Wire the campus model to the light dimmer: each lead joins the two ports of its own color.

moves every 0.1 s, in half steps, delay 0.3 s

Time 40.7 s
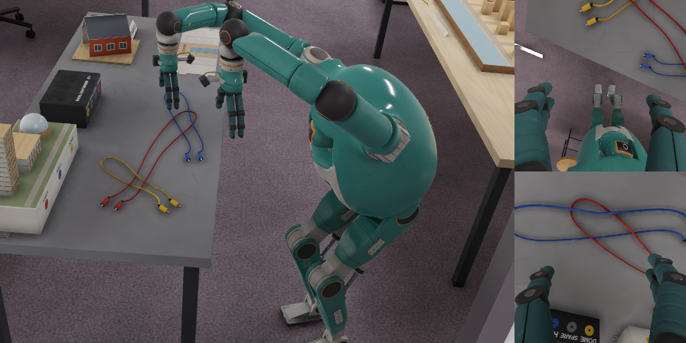C536 R451742685500600500535500406126t500425646i512574647m488574647e496697743 L501710599500600500465500594126t500575645i512426647m488426647e560669559

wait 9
R502500496500498500500t500501500i500499500m500499500 L503500497
R512498481500488500500t500509500i500491500m500491500 L521500485
R523494460501474498500t500512500i500488500m500488500 L543500470
R535490436501456498500t500511500i500489500m500489500 L562498454
R543488422500442500500t500508499i500490499m500490499 L575498444
R545490421500432500500t500507500i500489500m500489500 L582500443
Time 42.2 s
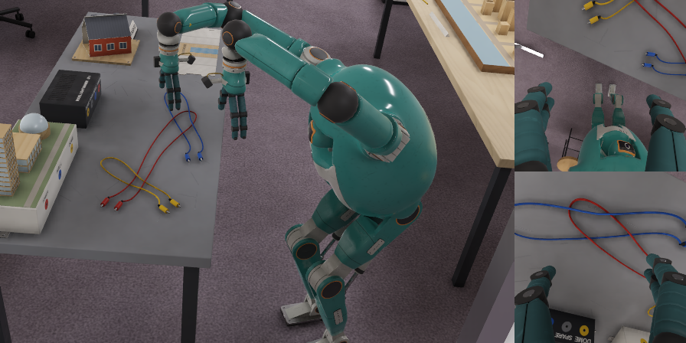C536 R453742682500600500541500409122t500430646i512569647m488569647e496697742 L504710597500600499465501594126t500575645i512426647m488426647e562669558

R545490421500426500500t500506500i500489500m500489500 L583500441e580512447
R546492419500424500500t500506500i500488500m500488500 L583498441
R546492419500422500500t500507500i500489497m500489497 L583498441
R546494419500422500500t500507500i500489493m500489493 L582500443
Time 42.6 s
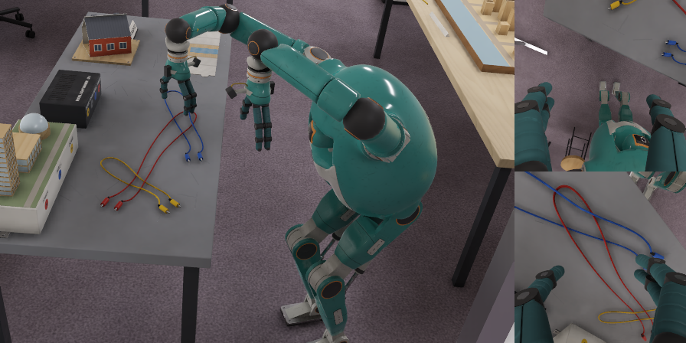C536 R462739666500600500576500436097t500441646i512555647m488555647e493696734 L520710585500600500465500594126t500575645i512426647m488426647e576672545

R545494421498424499500t500508500i500488487m500488487e494496437 L577500443
R545496421498430499500t500509498i500488486m500488486e497494434 L565498453e555534471
R543498422500438500500t500509494i500489490m500489490e500498433 L546498467
R535500436500452500500t500509491i500489495m500489495e501500440 L522502483
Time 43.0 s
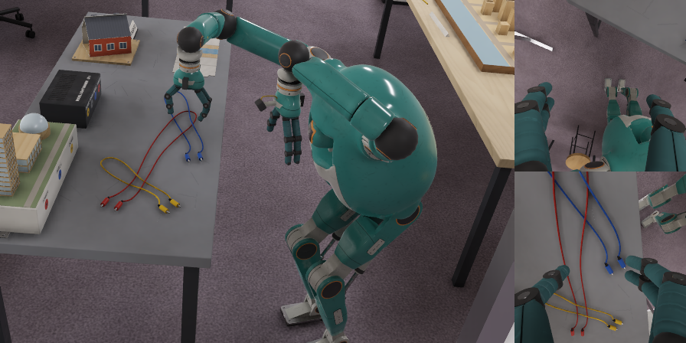C536 R472738649500600501599500488075t500449646i512540643m488540643e490696721 L537710573500600500465500594126t500575645i512426647m488426647e593677535

R525500456500466500500t500510488i500490499m500490499
R513498479498482499500t500511489i500490500m500490500
R505500493498494499500t500510492i500495500m500495500
Rt500508496i500495500m500495500 L500500500
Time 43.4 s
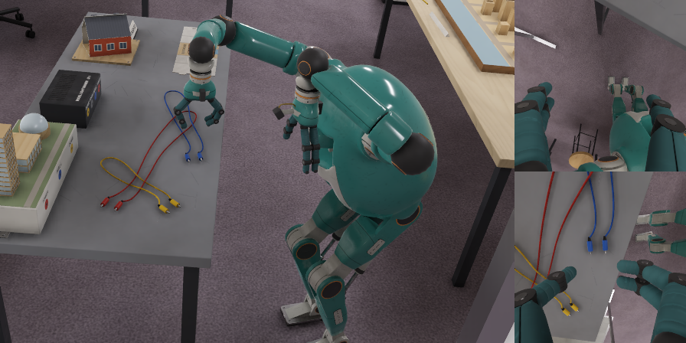C536 R480737634500600501595500530050t500460639i512527631m488527631e490695707 L546710566500600500465500594126t500575645i512426647m488426647e602682530

Rt500506499
Rt500505500i500498500m500498500
R499506502t500507500
R501524507500502500500t500506500
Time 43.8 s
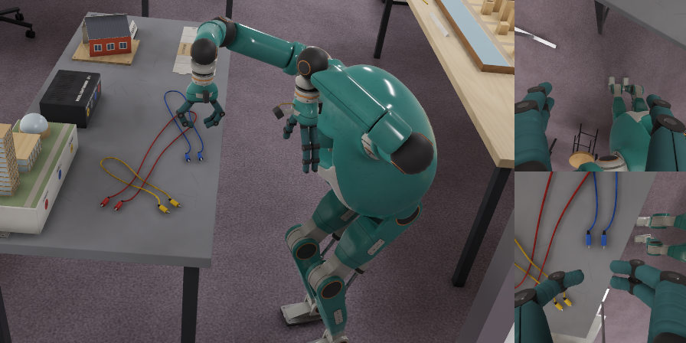C536 R481737632500600500594500535030t500472629i512519631m488519631e490695704 L546710567500600500465500594126t500575645i512426647m488426647e602682530

R502544512500506500500t500503500
R504562512500508500500t500504498i500496498m500496498
R504568512500508500500t500500499i500499500m500499500
R504558510500506500500t500502500i500501500m500501500
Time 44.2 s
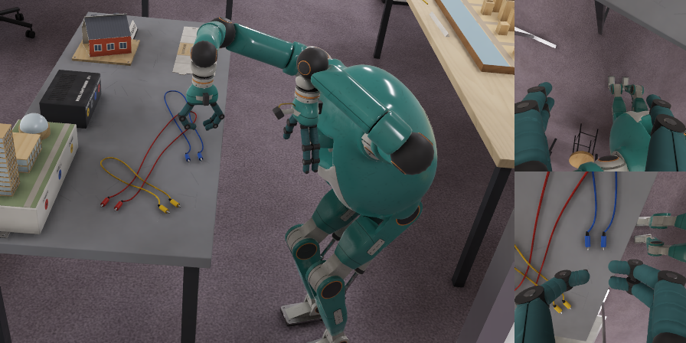C536 R481741633500600500594500534022t500479630i512518631m488518631e490696705 L546710567500600500465500594126t500575645i512426647m488426647e602682530

R503540508500506500500i500502501m500502501
R502520505t500501501
hold
hold
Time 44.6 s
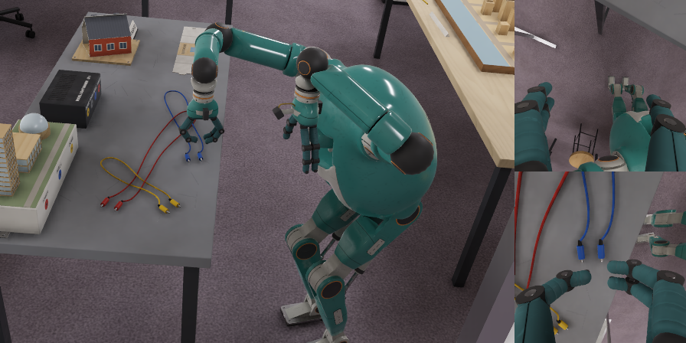C536 R482754635500600500596500529020t500480629i512517630m488517630e488702709 L546710567500600500465500594126t500575645i512426647m488426647e602682530

R499516508
R498534516
R497544518
R499542513
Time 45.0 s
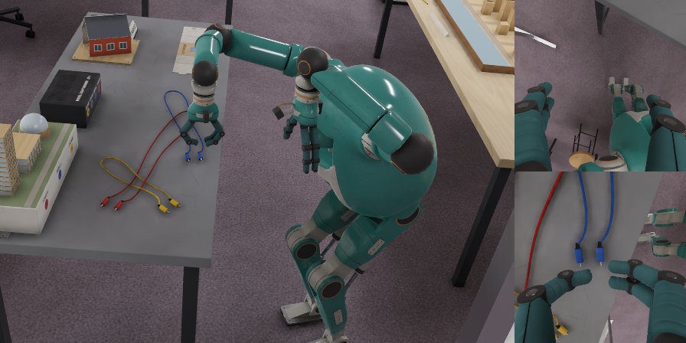C536 R482755636500600500596500528020t500481630i512518631m488518631e488704710 L546710567500600500465500594126t500575645i512426647m488426647e602682530

R501538507
R503528503
R510518502
R517510505
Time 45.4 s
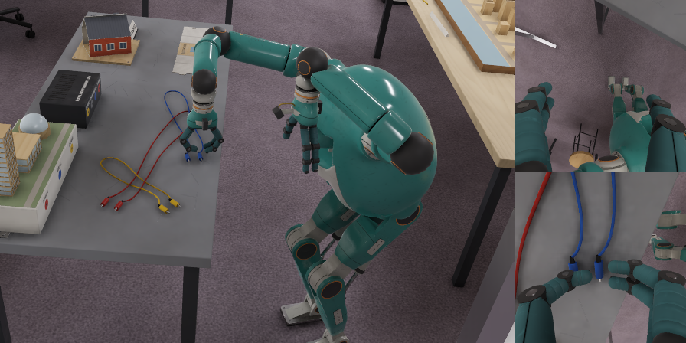C536 R482765639500600500596500528020t500481630i512518631m488518631e487708713 L546710567500600500465500594126t500575645i512426647m488426647e602682530

R516510504
R508512501
R502510501
hold
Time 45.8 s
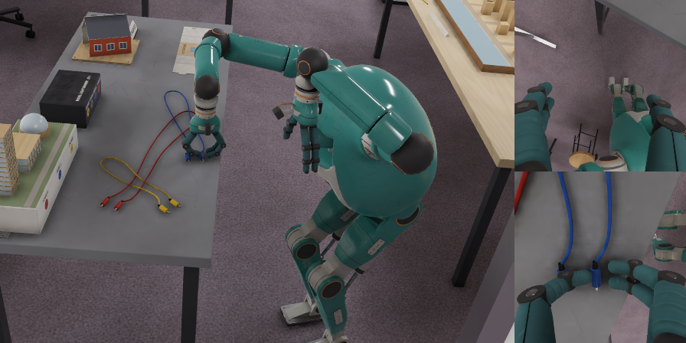C536 R484768640500600500596500528020t500481630i512518631m488518631e486710714 L546710567500600500465500594126t500575645i512426647m488426647e602682530

Rt500504500i500496500m500496500
Rt500505500i500495500m500495500
Rt500505500i500495500m500495500
Rt500504500i500495500m500495500
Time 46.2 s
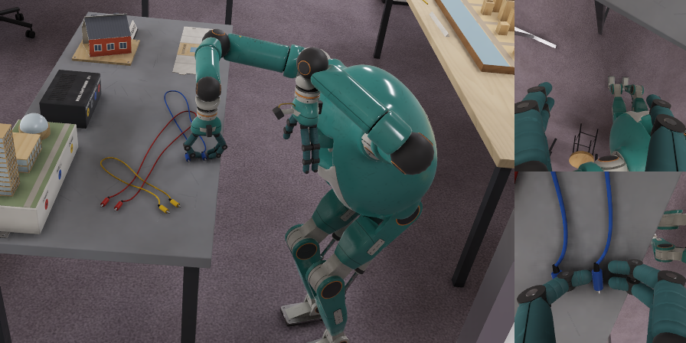C536 R485770640500600500596500528020t500481630i512518631m488518631e486710714 L546710567500600500465500594126t500575645i512426647m488426647e602682530

Rt500503500i500495500m500495500
Rt500498500i500495500m500501500
Ri500495500m500501500
Rt500502499i500498499m500497499
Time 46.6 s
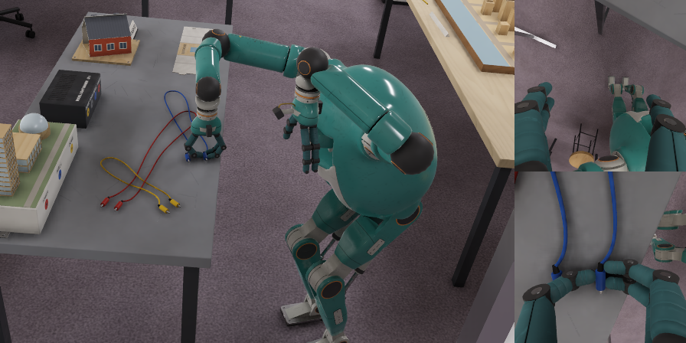C536 R485770640500600500596500528010t500486630i512512631m488513631e486710714 L546710567500600500465500594126t500575645i512426647m488426647e602682530

Rt500508496i500495497m500493497
Rt500513493i500493495m500489495
Rt500513492i500491494m500489494
hold
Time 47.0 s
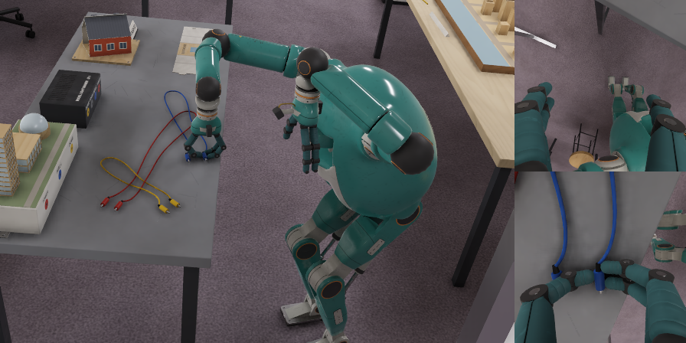C536 R485770640500600500596500528009t500485630i512509631m488512631e486710714 L546710567500600500465500594126t500575645i512426647m488426647e602682530

Ri500491495
hold
hold
R500484500
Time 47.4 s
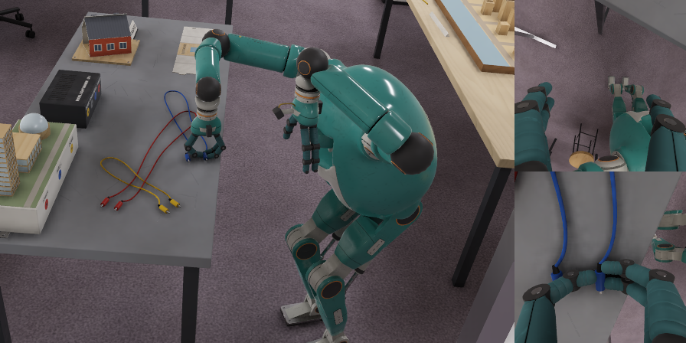C536 R485770640500600500596500528006t500488628i512509630m488511630e486711714 L546710567500600500465500594126t500575645i512426647m488426647e602682530

R500466500500502500500t500517488i500486491m500484491e504476502
R501450509500512500500t500522484i500482488m500480488
R502442522500522500500t500522483m500480487
R503440551500528500500i500481487
R506444576500532500500m500479487
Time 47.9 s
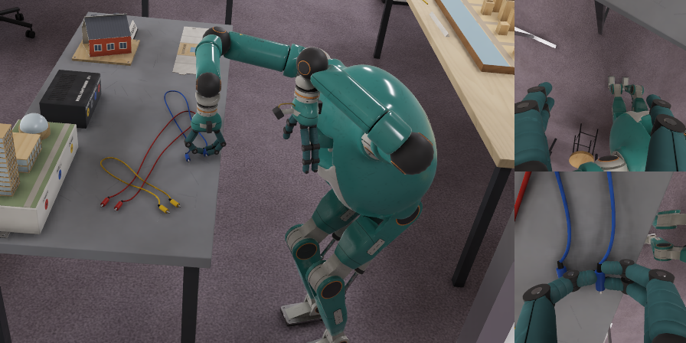C536 R485765640500600500597500526005t500488628i512509630m488511630e487708715 L546710567500600500465500594126t500575645i512426647m488426647e602682530

R507454594501534498500
R507466598501534498500
R508476603503536499500
R508480603502536501500
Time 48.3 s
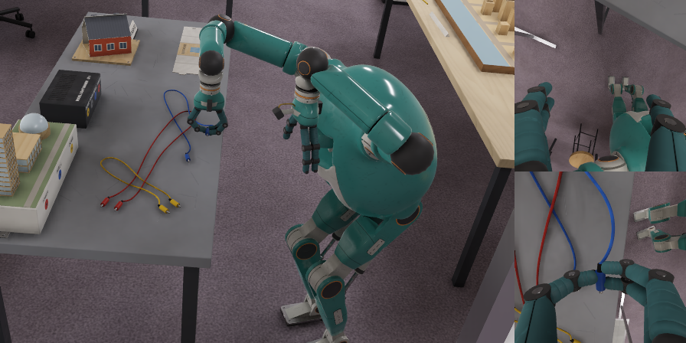C536 R486753652500600500600500505004t500489628i512509630m488511630e489702725 L546710567500600500465500594126t500575645i512426647m488426647e602682530

R509486603500534500500e554484596
R509490605501534498500
R509490605501536498500
R508494603500536500500
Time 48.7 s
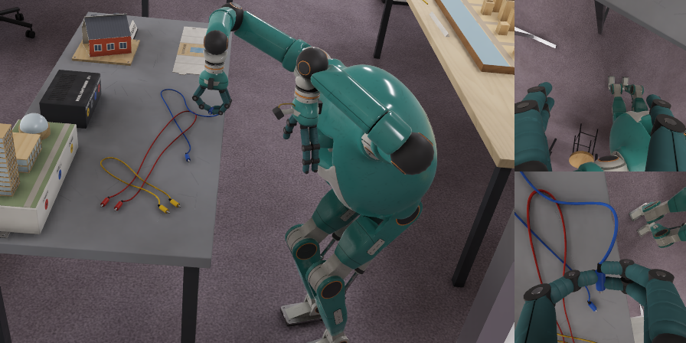C536 R488748674499600500598501478004t500489628i512509630m488511630e497699745 L546710567500600500465500594126t500575645i512426647m488426647e602682530

R508496603502534501500
R508496601503534499500
R507498583501532498500
R504500558500528500500
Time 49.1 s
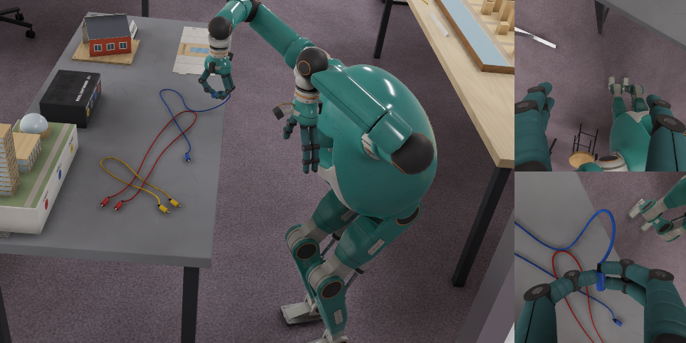C536 R490746697500600499588500453004t500489628i512509630m488511630e511697765 L546710567500600500465500594126t500575645i512426647m488426647e602682530

R500500530502518501500
hold
R500500500
hold
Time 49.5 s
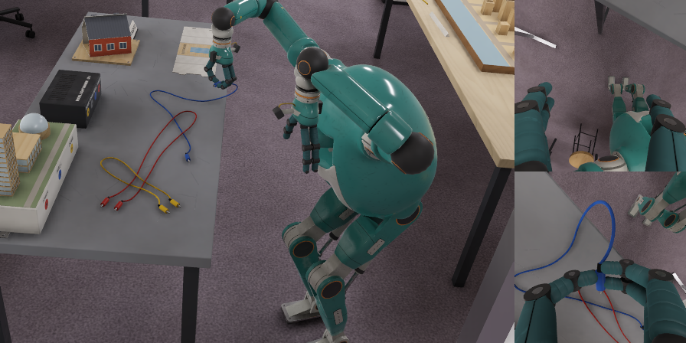C536 R491746713500600499576500435004t500489628i512508630m488511630e526698777 L546710567500600500465500594126t500575645i512426647m488426647e602682530

hold
B505502501
B513507503
B523512506
B532517508
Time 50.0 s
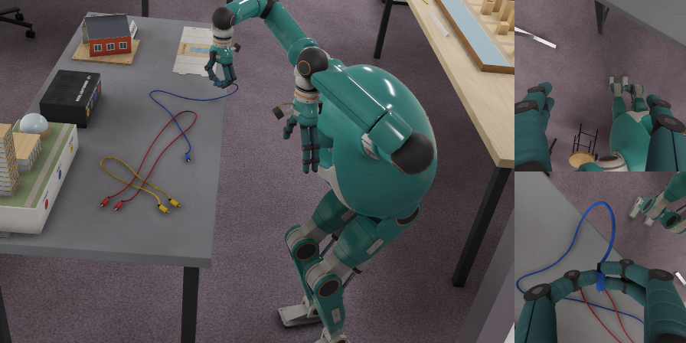C536 R491746713500600500575500434004t500489628i512508630m488511631e527698778 L546710567500600500465500594126t500575645i512426647m488426647e602682530

B539521509
B546525511
B552528513
B556530514
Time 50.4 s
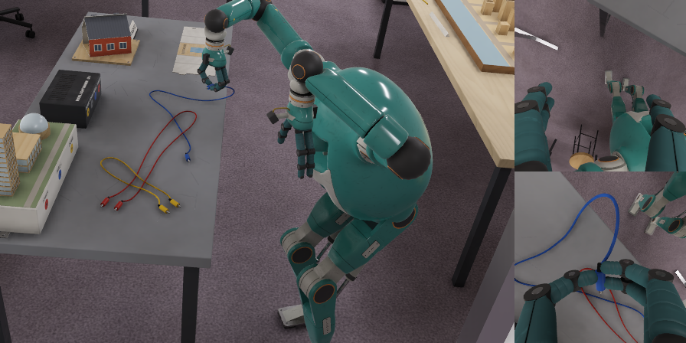C536 R484746704500600500576500435004t500489628i512508630m488511631e519698769 L541709559500600499463501593126t500575645i512426647m488426647e598682523

B558532514
B559532514
B560532514
B558531514
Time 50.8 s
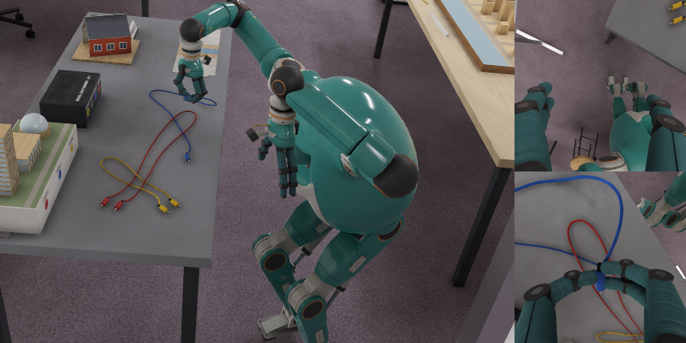C536 R466746681500600500579500438004t500489628i512508630m488511631e498698747 L528710537500600500460500592126t500575645i512426647m488426647e587682504

B555530514
B549527512
B544523511
B536519509
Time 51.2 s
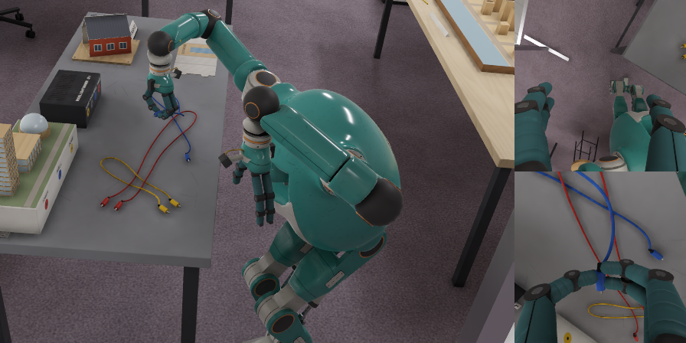C536 R446746653500600500581500441004t500489628i512508630m488511631e476698720 L515710512500600500456500590126t500575645i512426647m488426647e575682481

B529515507
B520511505
R503498503 B510506503
hold
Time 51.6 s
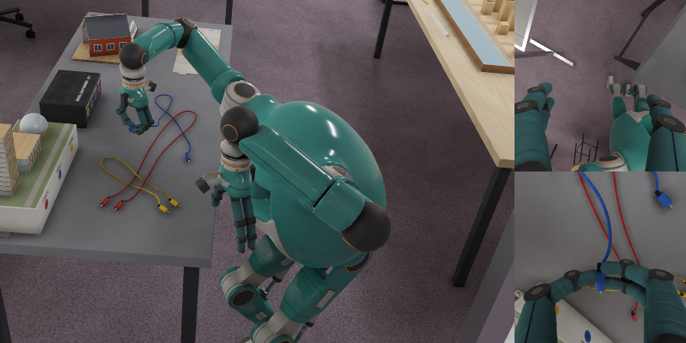C536 R432746630500600500583500444004t500489628i512508630m488511631e460698699 L505710492500600500453500588126t500575645i512426647m488426647e566682463

hold
hold
hold
hold
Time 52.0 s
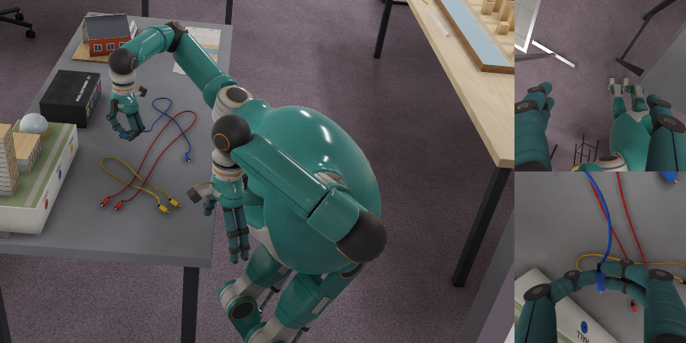C536 R429746624500600501584500445004t500489628i512508630m488511631e455698693 L503710486500600500452500588126t500575645i512426647m488426647e564682458

hold
hold
R499504530500510500500
R498506564500520500500
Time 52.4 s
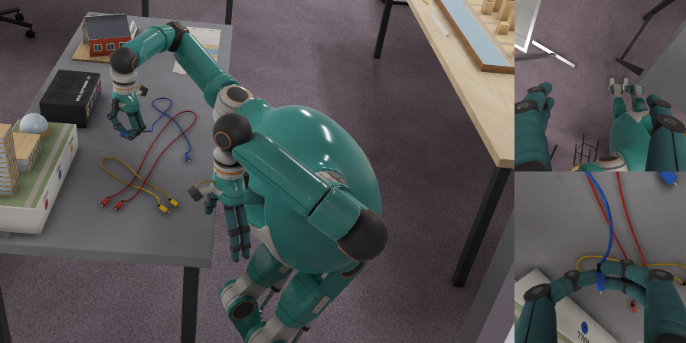C536 R429746624500600500584500445004t500489628i512508630m488511631e456698693 L503710486500600500452500588126t500575645i512426647m488426647e564682459

R499508591500528500500
R502508605500532500500
R502510611500534500500e596504546
R499510612500534500500e589508537
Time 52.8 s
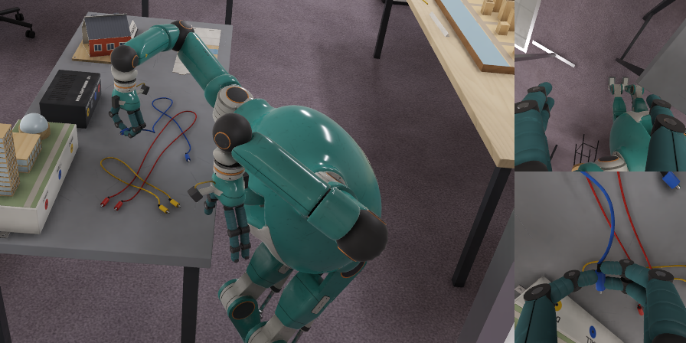C536 R428746631500600500579500439004t500489628i512508630m488511631e461698697 L503710486500600500452500588126t500575645i512426647m488426647e564682458

R497510613500534500500
R495510612502532501500
R489514610502532501500e556500510
R484516608502534501500e541500506
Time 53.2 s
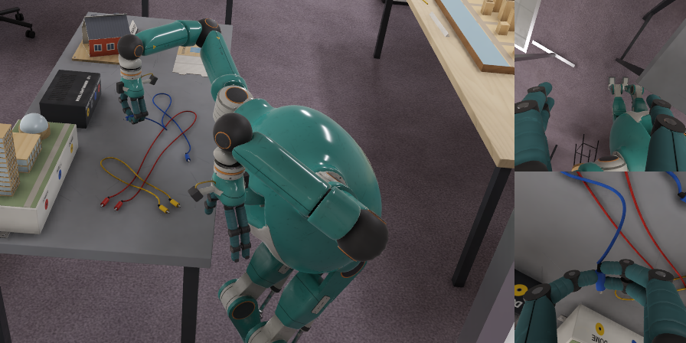C536 R429749654500600499562499421004t500489628i512508630m488511631e481699707 L503710486500600500452500588126t500575645i512426647m488426647e564682458

R474520604503534499500e520502504
R463522601502534501500
R445528587502532501500
R432532570502532501500
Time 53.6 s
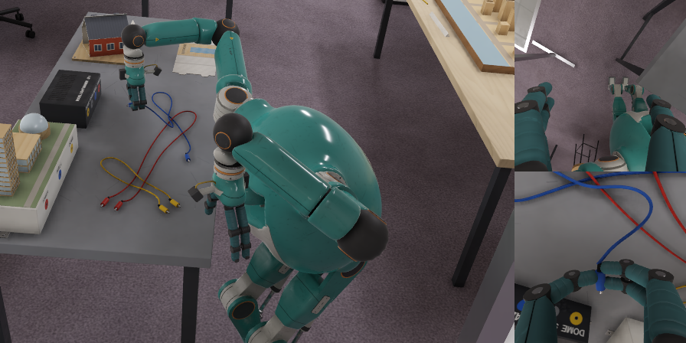C536 R427752678500600499541499409004t500489628i512508630m488511631e494699710 L503710486500600500452500588126t500575645i512426647m488426647e564682458

R436528541502532501500e445504491
R450520516502528501500
R473508502502516501500
R492502499
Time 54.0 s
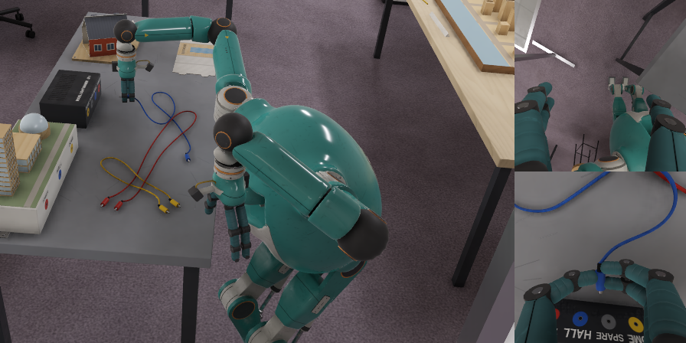C536 R416757697500600500517500401004t500489628i512508630m488511631e489698709 L503710487500600500452500588126t500575645i512426647m488426647e564682458

hold
R501500498499500502500
hold
hold
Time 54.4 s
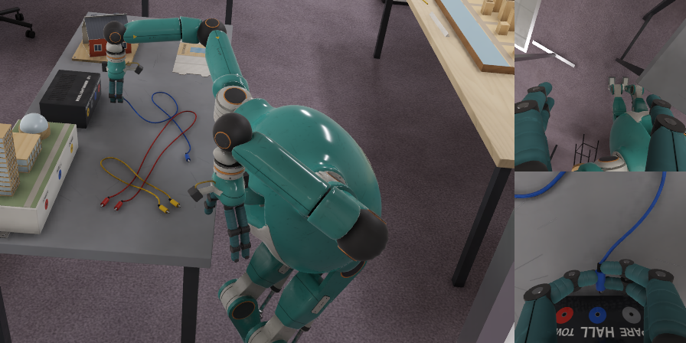C536 R409760700501600500503500400004t500489628i512508630m488511631e483699708 L503710486500600500452500588126t500575645i512426647m488426647e564682458

hold
R474502506500502500500
R450506512500506500500
R451506508
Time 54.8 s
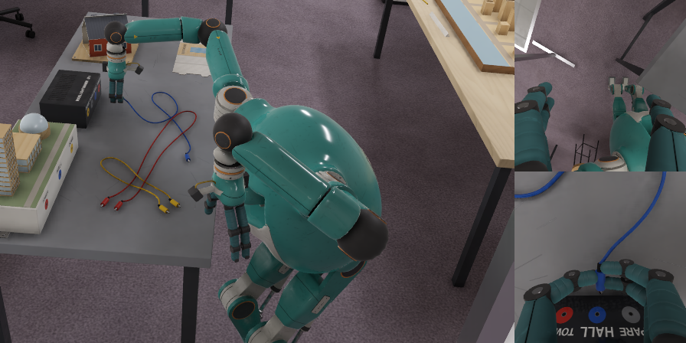C536 R409760699500600500503500400004t500489628i512508630m488511631e484699708 L503710487500600500452500588126t500575645i512426647m488426647e564682458

R467502502
R478500500
R485500500
R487500501
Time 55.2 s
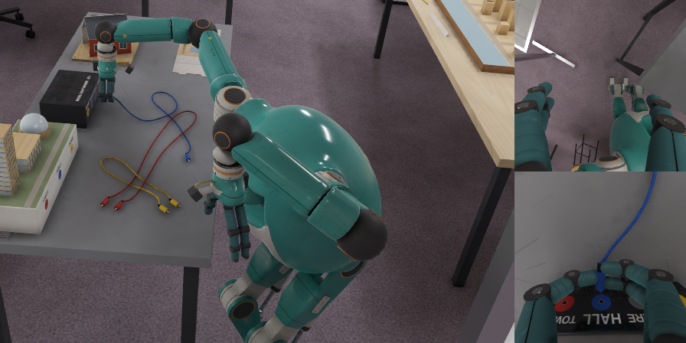C536 R401761701500600500501500400004t500489628i512508630m488511631e476699705 L503710487500600500452500588126t500575645i512426647m488426647e564682458

R487500501
R486500498
R486500498
R483500499
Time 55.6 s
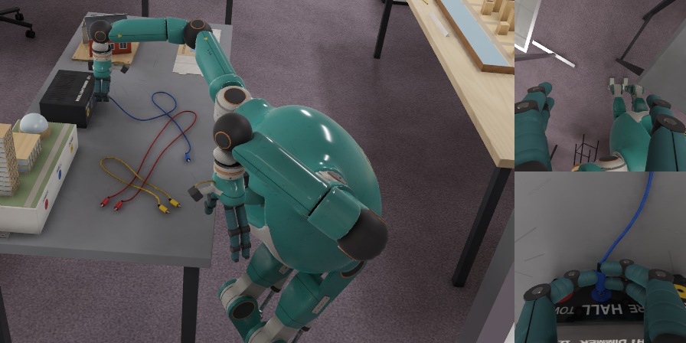C536 R397761701500600500501500400004t500489628i512508630m488511631e472699704 L503710487500600500452500588126t500575645i512426647m488426647e564682458

R480500501
R483498499499498502500
R483498499499494502500
hold
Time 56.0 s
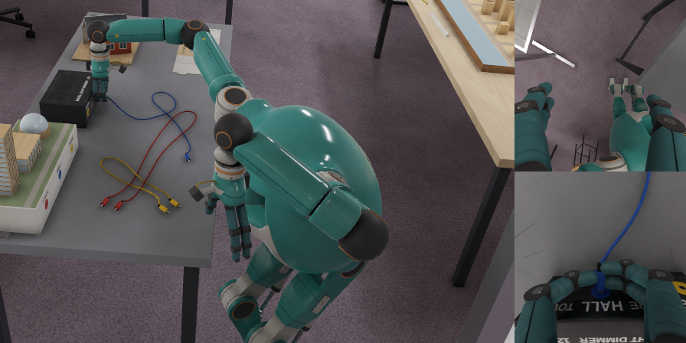C536 R396761701501600500501500400004t500489628i512508630m488511631e470699703 L504710487500600500452500588126t500575645i512426647m488426647e564682458

hold
R484500498501504503500
R484500498501508503500
R484498498499506502500
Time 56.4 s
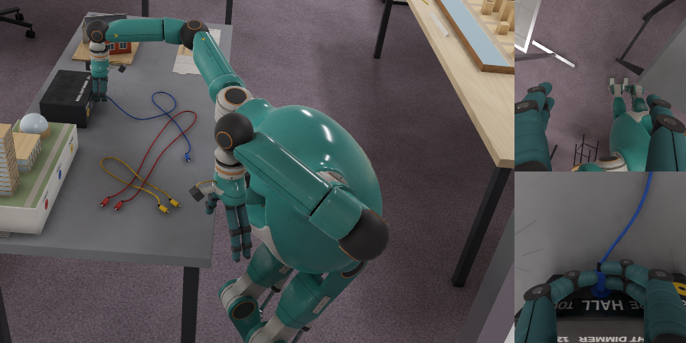C536 R396761701501600500503500400004t500489628i512508630m488511631e469699703 L504710487500600500452500588126t500575645i512426647m488426647e564682458

hold
hold
hold
R494500498
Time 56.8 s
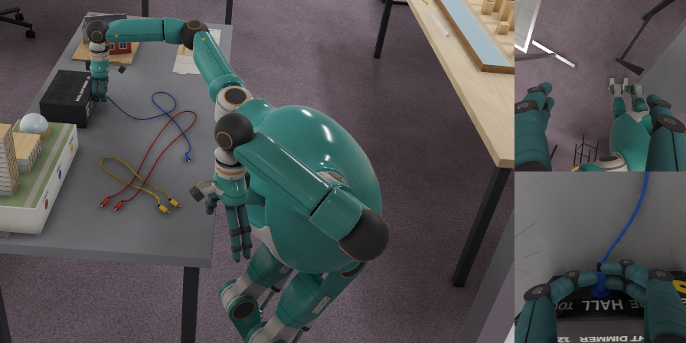C536 R395761701500600500500500400004t500489628i512508630m488511631e469699703 L504710486500600500452500588126t500575645i512426647m488426647e564682458

R499500497t500522484i500481488
R501500498t500516489i500487492m500485490
Rt500503497i500499498m500497496
Rt500493501i500508500m500506499
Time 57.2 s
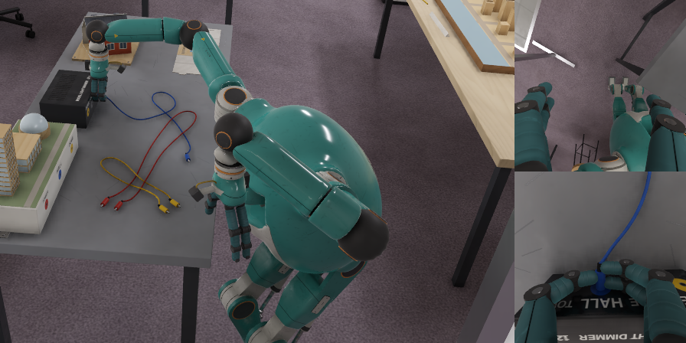C536 R395761701500600500500500400004t500489628i512508630m488511631e469699703 L503710487500600500452500588126t500575645i512426647m488426647e564682458

Rt500492502i500510501m500507499
Rt500492502i500510501m500507500
Ri500506501m500506500
Rt500499500i500502500
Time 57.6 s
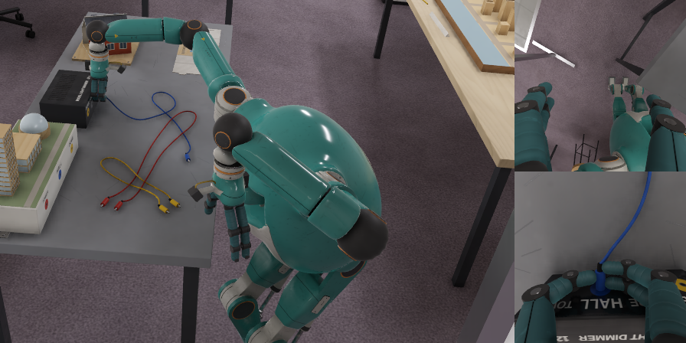C536 R395761701500600500500500400010t500486628i512512629m488514630e470699703 L503710487500600500452500588126t500575645i512426647m488426647e564682458

R500496500i500499500
R504486500
R514472497
R533462483500490500500m500498500e529502514
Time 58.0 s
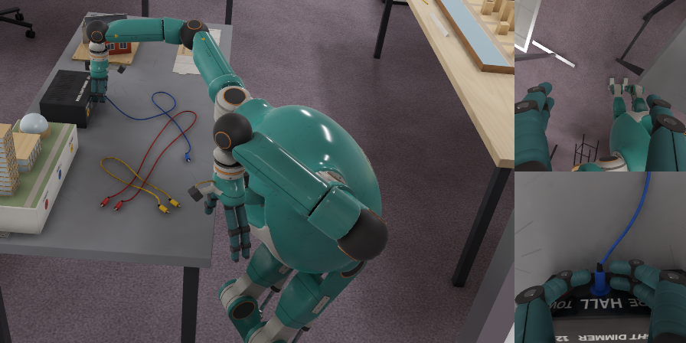C536 R395761701500600500500500400023t500480630i512519631m488520630e470699703 L503710487500600500452500588126t500575645i512426647m488426647e564682458

R548458461500480500500
R549466434500474500500
R544474410501470498500
R534482397499468497500e500502500
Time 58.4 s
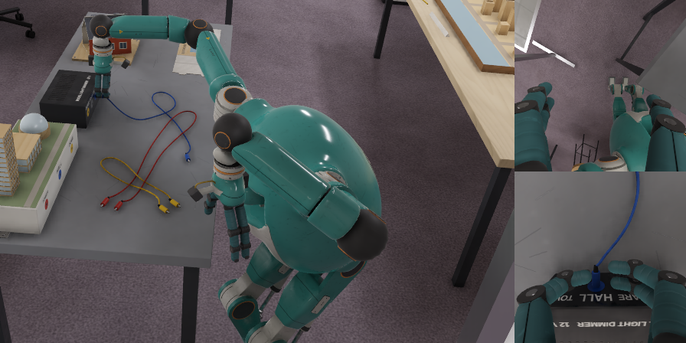C536 R400754698500600500505500400021t500481630i512518630m488520630e473699704 L503710487500600500452500588126t500575645i512426647m488426647e564682458

R526488394498470499500e486506497
R521492392498470499500e473504491
R518496393499470497500
R517500390498470499500
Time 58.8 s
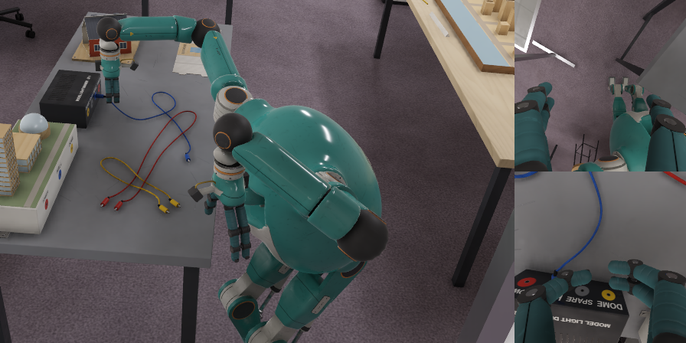C536 R409749679500600500527500404021t500481630i512518630m488519630e478699706 L503710486500600500452500588126t500575645i512426647m488426647e564682458

R515502389498470499500
R513502389498468499500
R513504391498468499500
R512506392500470500500
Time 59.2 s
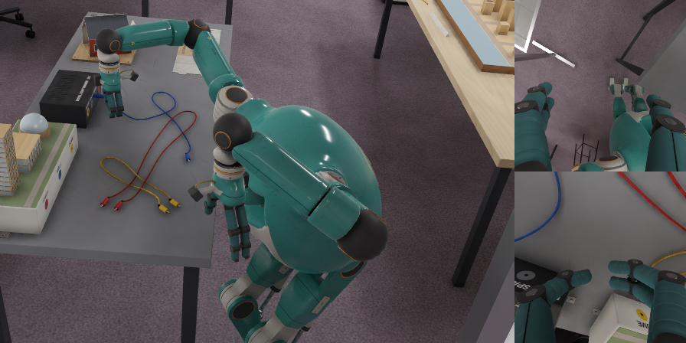C536 R413748655500600500548500412021t500481630i512518630m488519630e471699703 L503710487500600500452500588126t500575645i512426647m488426647e564682458

R511506390500470500500
R511508390498470499500
R511510390498470499500e433498431
R510510392498470499500
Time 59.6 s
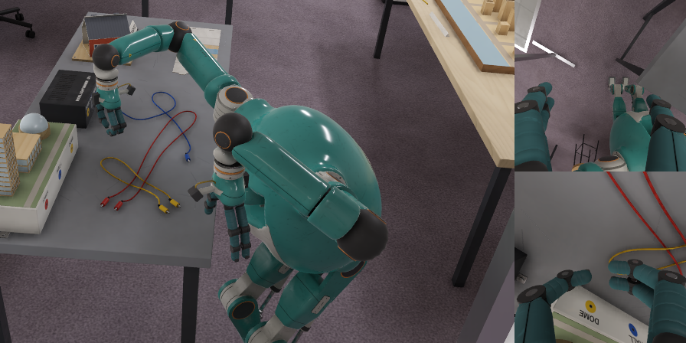C536 R415749631500600501567501425021t500481630i512518630m488519630e457699695 L503710487500600500452500588126t500575645i512426647m488426647e564682458

R510508392498468499500
R511512390500468500500
R511514390500470500500
R512514392498470499500
